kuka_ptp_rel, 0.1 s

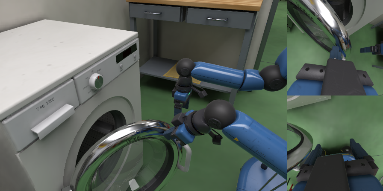R joints -15 21 79 0 -100 15, 544 -90 512, 0 0 -100, 0 -100 0, 94. L joints -3 -10 124 8 -72 4, 505 168 612, 66 -16 -74, -4 -98 17, 0. Torso joints 382. Camera 322 655 1118, 41 -72 -56, -88 -47 -3

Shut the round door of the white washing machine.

L: PTP_REL {A1 -2.30, A2 1.23, A3 -2.43, A4 -2.53, A5 3.74, A6 3.29}
